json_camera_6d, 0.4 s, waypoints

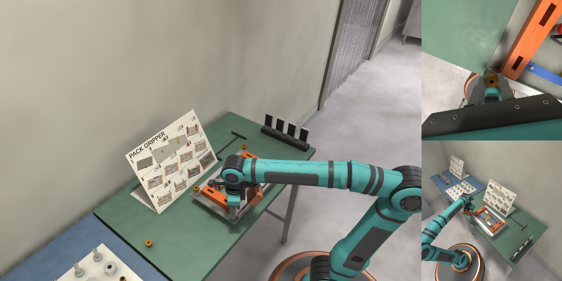R 86 275 1277, 2 77 63, 3 -63 77, 28. Base. Camera 1130, -2 -77 -63
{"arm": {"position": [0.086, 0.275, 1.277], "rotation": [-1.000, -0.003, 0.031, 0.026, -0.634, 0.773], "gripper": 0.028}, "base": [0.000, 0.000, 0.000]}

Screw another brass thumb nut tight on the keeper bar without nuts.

{"arm": {"position": [0.086, 0.274, 1.277], "rotation": [-0.930, 0.244, -0.273, -0.366, -0.584, 0.725], "gripper": 0.038}, "base": [0.000, 0.000, 0.000]}
